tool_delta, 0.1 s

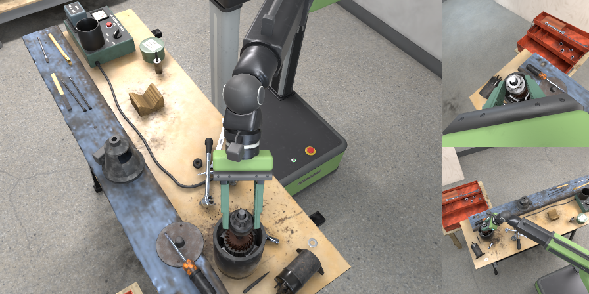R 43 712 334, 0 81 -59, -100 -1 -1, 50. Camera 916, 0 81 59, 100 0 0

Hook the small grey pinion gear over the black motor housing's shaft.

R484500523500500500490
